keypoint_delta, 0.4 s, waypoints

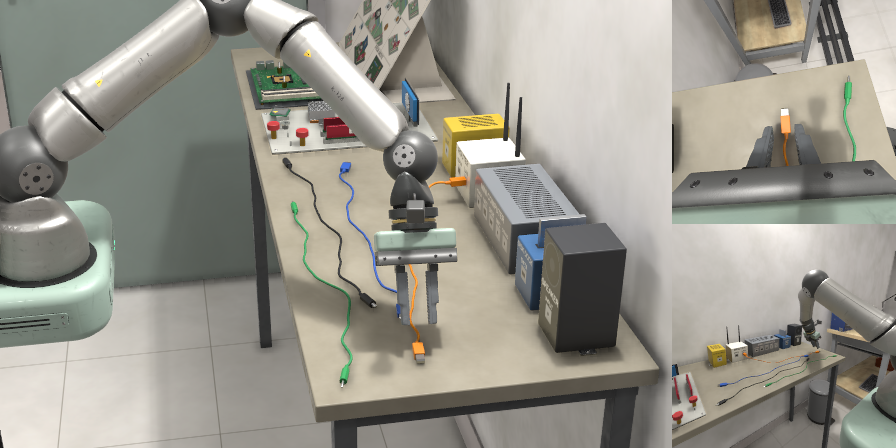R 101 840 1338, 3 87 -49, -100 0 -7, 27. Base. Camera 893, -1 46 89, 100 2 0

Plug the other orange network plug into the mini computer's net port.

R500535486498500500497500502
